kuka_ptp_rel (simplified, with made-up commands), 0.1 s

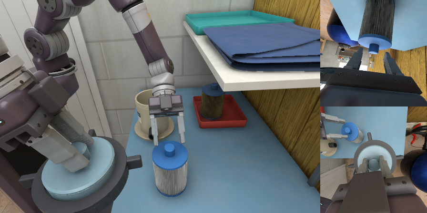R joints -7 0 30 102 19 29 -40, 466 -105 1131, 33 20 -92, 53 -85 1, 35. L joints 9 42 22 94 -91 -47 30, 535 96 991, 36 -68 -64, 88 47 0, 61. Torso joints 788. Base. Camera 671 -224 1333, -36 75 -55, 92 40 -6

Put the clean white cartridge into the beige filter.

R: PTP_REL {A1 -0.04, A2 -0.09, A3 0.00, A4 0.08, A5 -0.03, A6 -0.03, A7 0.05}
R: GRIP(24.7)
L: PTP_REL {A1 -0.75, A2 0.85, A3 0.01, A4 -0.86, A5 0.72, A6 0.27, A7 -0.03}
